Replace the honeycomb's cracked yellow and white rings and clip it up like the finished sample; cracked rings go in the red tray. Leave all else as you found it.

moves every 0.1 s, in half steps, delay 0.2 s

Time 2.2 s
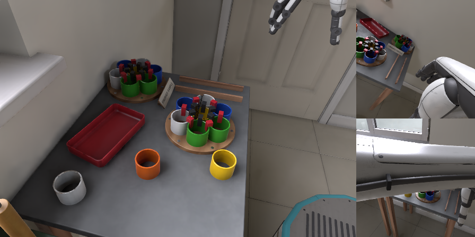C542 R594566416500600500407500537136t521485675i530648677m506649678r482650673l460647646e680495320

hold
B504503500
B514511500
R498500499 B526522500
B535530500
B539533500
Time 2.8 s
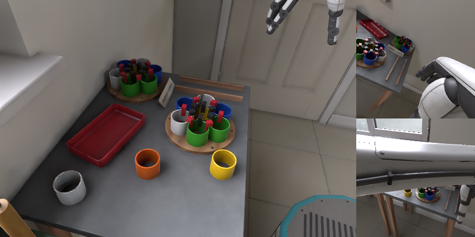C542 R588566414499600500407499537136t521484675i530648677m506649678r482650673l460647646e673495318

B536530500
B529524500
B517514501
hold
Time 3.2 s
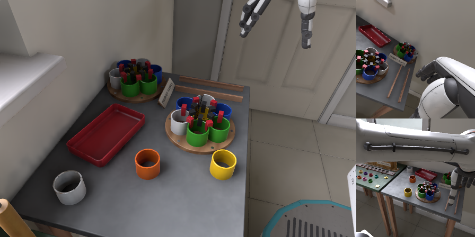C542 R568566408500600500407500537136t521484675i530648677m506649678r482650673l460647646e654495312

hold
hold
hold
hold
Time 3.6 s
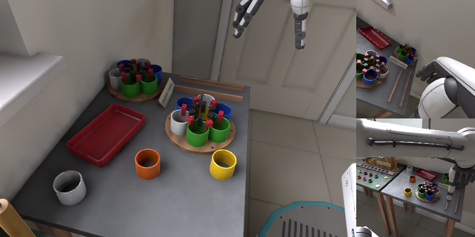C542 R567566407500600500407500537136t521484675i530648677m506649678r482650673l460647646e652495312

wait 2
Ri499500500m500493500r500499500
Ri496500500m500459494r500474501l501492504
Ri493500500m501424465r501432485l504456509
Ri493500499m503427439r503412443l509416484
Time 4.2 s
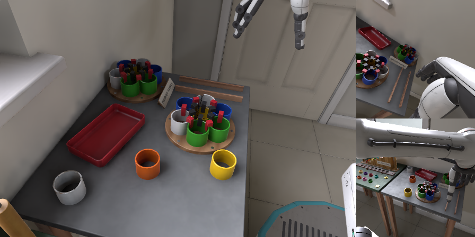C542 R567566407500600500407500537136t521485675i529649677m506645678r482649673l460647646e652495312

Rm504457437r503439428l509419444
Rm503487462r502475444l507456432
Rm500497486r501497478l502491459
Rm500499496r501499496l500502485
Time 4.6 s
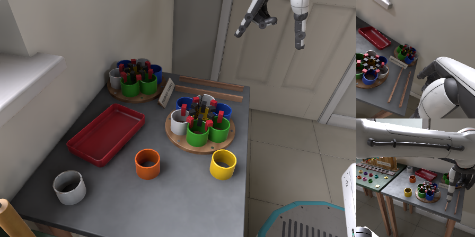C542 R567566407500600500407500537098t521484675i522644678m509563613r485557610l470555614e652495311

R503500497500498500500t500502500i500499500r500501493l500501495
R519502481501486503500t500507501i500494500r500501494
R539504461501472504500t500512501i500491500
R557514444501464504500t500516501i500492499
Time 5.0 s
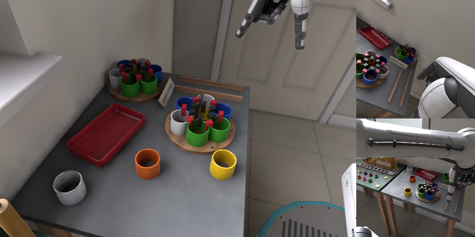C542 R567566407500600500406500535093t522486676i522640679m509562606r486557597l470555586e653496310

R567526434501462504500t500514500i500491499
R563532439499462504500t500512500i500489500
R550530452497464503500t500512500i500488500
R528520474497476501500t499513500i499488500
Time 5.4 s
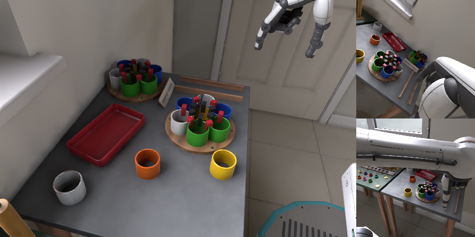C542 R579570394495600502401495510070t522504677i522629678m509562606r486557594l470555585e656497300

R510508491496490499500t500511500i500489500
Rt500510500i500488500
Rt500510500i500488500
Rt500509500i500488500
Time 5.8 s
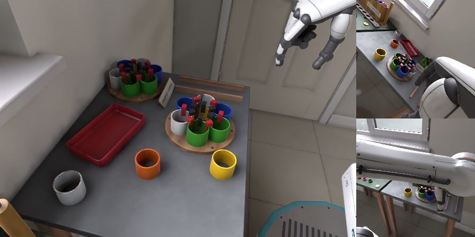C542 R584574389493600500400493496046t522519677i522612678m509562606r486557594l470555585e655497300

Rt500509500i500490500
Rt500509500i500495500
Rt500502499i500496499
Rt501514497i502483496m500500497r500501497l501501497
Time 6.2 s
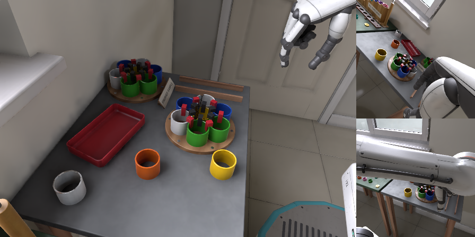C542 R584574389494600500400494496031t521529677i522600678m509562605r486557594l470555585e655497300

Rt500502500i500498500m500501500r500500499l501500500
Rt500502501i499502501m500500501
Rt500501500i499501500m500500501l500500501
Rt500499501i499503501m500500501r500500501l500500501 B503500500
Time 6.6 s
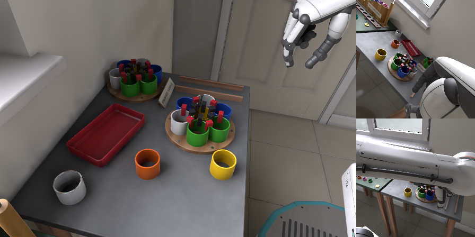C542 R584574389494600500400494496018t522537675i523592677m509562604r486557593l470556583e655497300

B515502500
Ri499504501 B529504500
B537506500
B533505500
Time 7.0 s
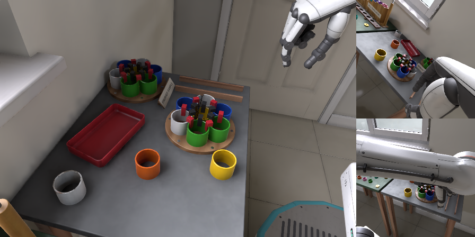C542 R581573390493600500400493496023t522535677i522597678m509562606r486557594l470555585e649497302

B519503500
hold
hold
hold
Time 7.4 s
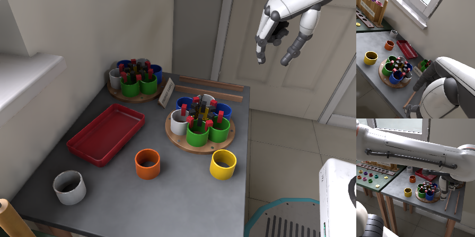C542 R568574393495600499400495496023t521535677i521597678m509562606r486557594l470555585e639497304

hold
hold
hold
R474500485500516500500
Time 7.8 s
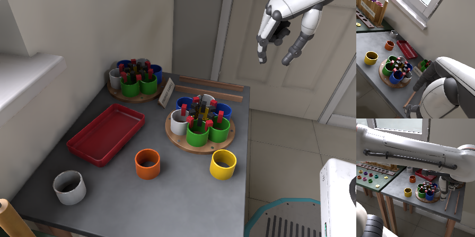C542 R570574393494600500400494496023t521535677i521597678m509562606r486557594l470555585e640497304

R446500467500532500500
R443498463502530501500
R467498478502516501500
hold
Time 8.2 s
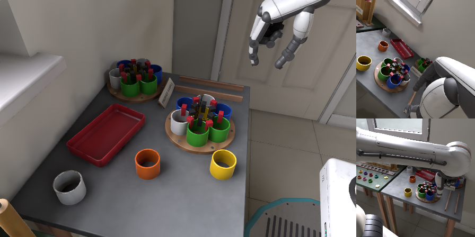C542 R560574387495600500401495513023t522535677i521597678m509562606r486557594l470555585e646499299

R500498500
hold
R500500500
R494504500499502502500
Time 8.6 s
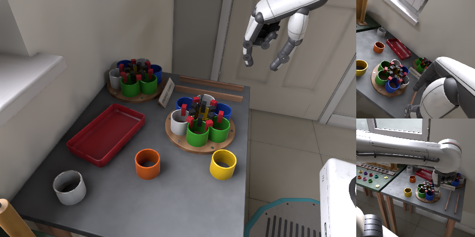C542 R560573387495600501401495514023t522535677i521597678m509562606r486557594l470555585e647499298

R467518497499510502500
R438534496500518500500
R424546493503526499500
R425546491502532501500
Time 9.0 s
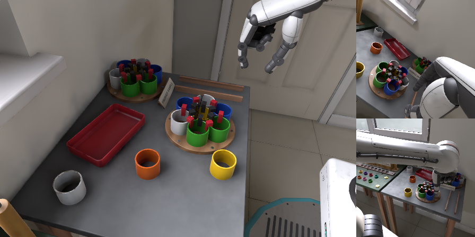C542 R551579387495600501403495523023t522535677i521597678m509562606r486557594l470555585e648499301

R436540489501532503500
R451534488503530503500
R460528488503530503500
R468522489503528503500
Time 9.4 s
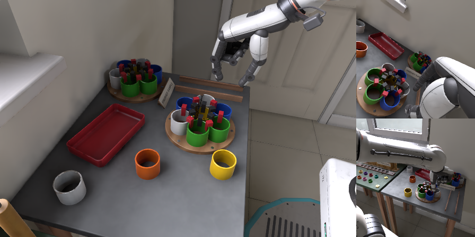C542 R540587385496600502410496543023t522535677i521597678m509562606r486557594l470555585e649497308

R476518490503526503500
R482516492503526503500
R486512493501528503500
R489508496502530501500
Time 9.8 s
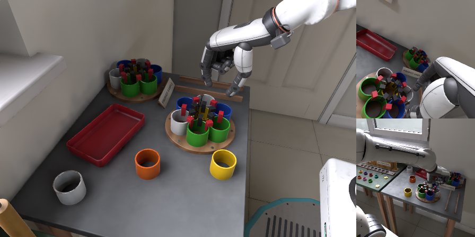C542 R534591383495600504421494561023t522535677i521597678m509562606r486557594l470555585e649497312

R494504498502524501500
hold
hold
hold
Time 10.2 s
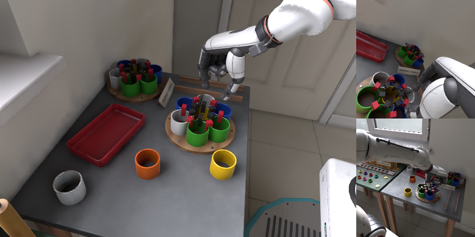C542 R532593382495600505432493573023t522535677i521597678m509562606r486557594l470555585e648497314

hold
R503514499
R504530499t500505500i500497500
R504536499t500510500i500491500
R503534499t500503500i500497500
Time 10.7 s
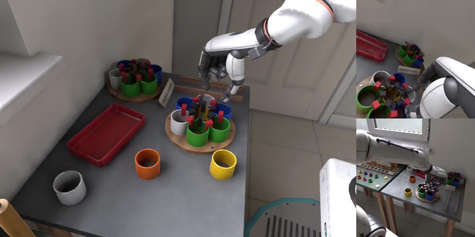C542 R533596382495600505431493572022t522536677i521597678m509562606r486557594l470555585e647496314

R501530498t500508498i501492498m500500498r500500498l500500498
R500526500t500502500i500497500m500499500r500500499l501500500
R500518500t500504500i500496500
R502510501m500500501r500500501l500500501
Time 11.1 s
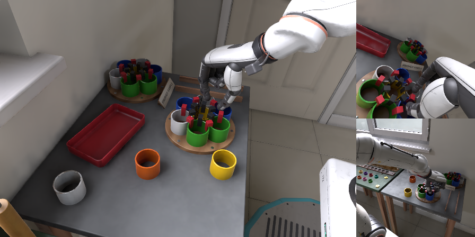C542 R533603382495600505431493572009t522544676i522588677m509562605r486557593l470555584e645496316

Ri500498499
Rt500510497i501489497m500500497r500501498l500501498
R500500500t500502500i500499500m499500500r500501500l501500500
Rt500503500i500499501
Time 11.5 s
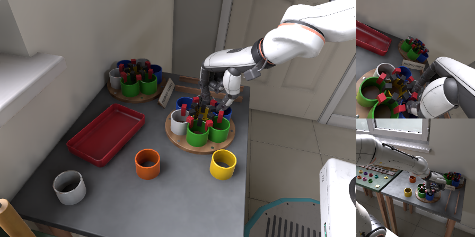C542 R533604382495600505431493572005t522547676i522585677m509562605r486557594l469556584e644496316

Rt500503499i500499499m500500501r499500500l501500500
Rt501515496i502487496m500500496r500500496l500500497
Rt502523492i503479492l501500496
Rt502521493m500500495r500500496l501501496
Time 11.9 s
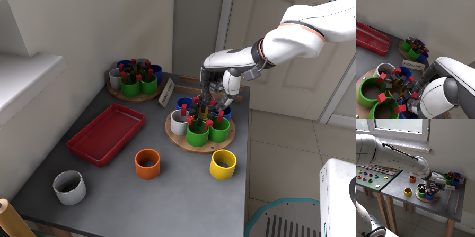C542 R533604382495600505431493572001t522550676i523583677m509562604r486557592l470556583e644496316

R502496501m500500495r500500496l501501496
R501494503r500500496
R499492502m500500496r500501496l500501497
R500494500m500500496r500501496l500501497
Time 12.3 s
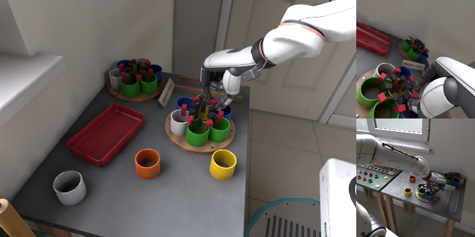C542 R533604382495600505431493572000t522551676i523582677m509562598r486557587l470557578e644496316

R500494500
R500494500m500500496r499501496l500501497
R500494500m500500496l500501497
R502494501
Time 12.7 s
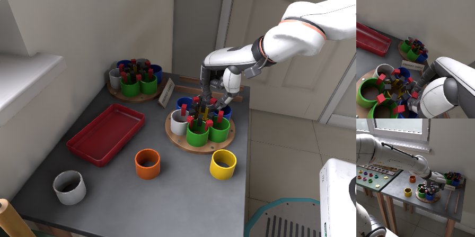C542 R533603382495600505431493572000t522551676i523582677m509562594r486558583l470558575e645496316

R502494501m500501497r500502498l500501498
R500494500
R500494500
hold
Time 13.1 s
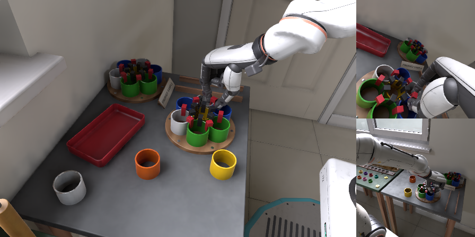C542 R533601382495600505431493572000t522551676i523582677m509564590r486560580l469559572e645496316

R502496501
R500494500
R500494500
R500496500
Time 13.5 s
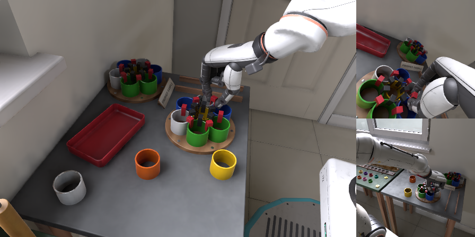C542 R533601382495600505431493572000t522551676i523582677m509564590r486560580l469559572e646496315

R502496501
R502492501
R500486500
R500478500500506500500
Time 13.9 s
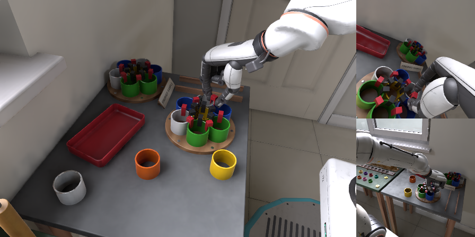C542 R533599382495600505431493572000t522551676i523582677m509564590r486560580l469559572e646496315

R500466500500514500500
R506466506500524500500
R518482515500530500500
R528496524500534500500
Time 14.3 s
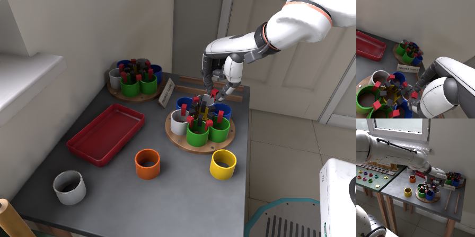C542 R534593383495600506442493581000t522551676i523582677m509564590r486560580l469559572e648496315

R533500533501536498500
R538502538501538498500
R540506537501538498500
R540510537501536498500
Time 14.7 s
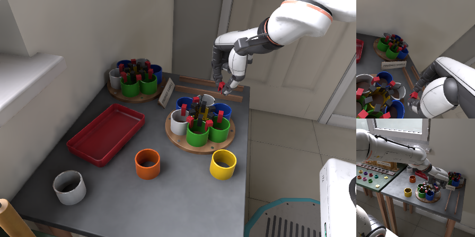C542 R541593390497600506466493594000t522551676i523582677m509564590r486560580l469559572e647496315

R538514536501536498500
R537522534501536498500
R535526533501538498500
R534530531501538498500
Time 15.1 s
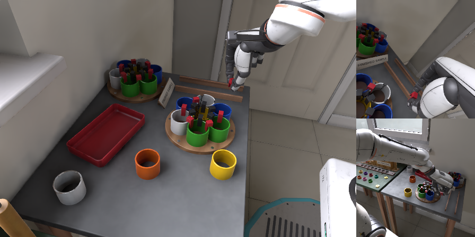C542 R549597397498600506492494599000t522551676i523582677m509564590r486560580l469559572e643496316

R532534530501536498500
R529534527501536498500
R524532523501538498500
R516522514501528498500
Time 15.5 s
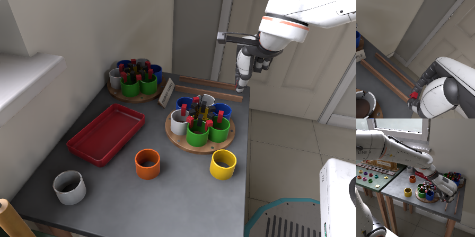C542 R555603403500600506516494599000t522551676i523582677m509564590r486560580l469559572e636495321

R506510506501512498500
R502500501
R501500498501500498500
hold
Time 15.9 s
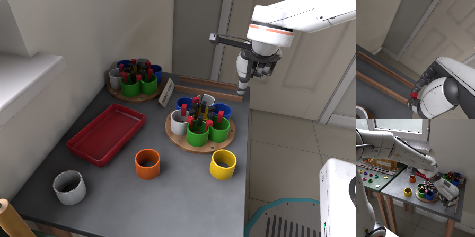C542 R557606405501600506529494596000t522551676i523582677m509564590r486560580l469559572e631495323

hold
R501508498
R501518498
R501528498
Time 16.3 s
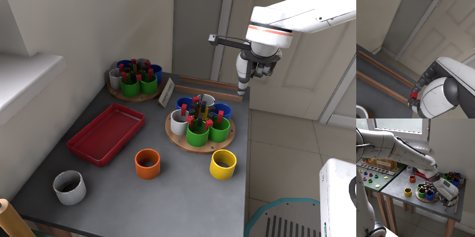C542 R557607405502600506528494596000t522551676i523582677m509564590r486560580l469559572e630495323

R502534501
R502526501
R500514500t502516495i502486495m500500499
R501504498t501505499i501495499m500500499
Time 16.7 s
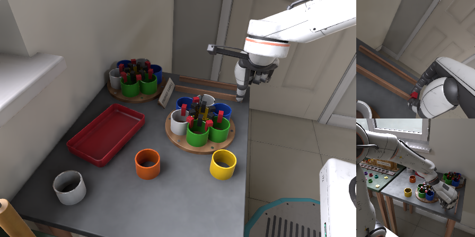C542 R557613405502600506528494596000t522551676i523582677m509564590r486560580l469559572e627495325

Rt500499500i500501500m500500501
Rt500499500i500501500m500500501
Rt500498500i500502500
Rt500498500
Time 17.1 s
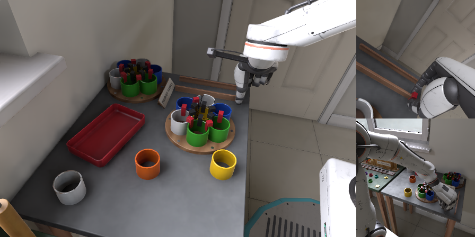C542 R557614404502600506528493596003t521549676i523584677m509564590r486560580l469559572e627495325

Ri499502500
hold
Rt500497500i499502500m500501504r500500504l501498505
Ri500502500m500498509r500498505l500498504
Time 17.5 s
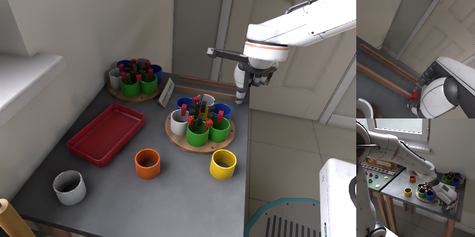C542 R557614404502600506528494596006t521547676i522586677m509564590r486560580l469559572e627495325

R502498501t500496501i499504501m500499506r500497510l501497508
R502490501m500497507r500499506l500499505
R500478500t500496500i499504500m499498506r500500505l501500505
R500456500500492500500t500492500i500508500r500500503l500500502
